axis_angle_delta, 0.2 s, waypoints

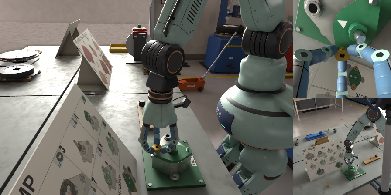R 360 239 84, 0 0 -100, 0 100 0, 20, tips 0 -18 146, 16 10 145, -16 10 146. Base. Camera 416 678 456, -5 -89 -45, -100 4 2

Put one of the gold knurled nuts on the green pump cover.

position: -0.1 -0.1 -0.1; rotation: 0.00 0.00 -1.00 2.0; gripper: 0.5; thumb: 0.0 1.0 -0.5; index: -1.2 -0.8 -0.6; middle: 1.4 -0.8 -0.8
base: 0.0 0.0 0.0
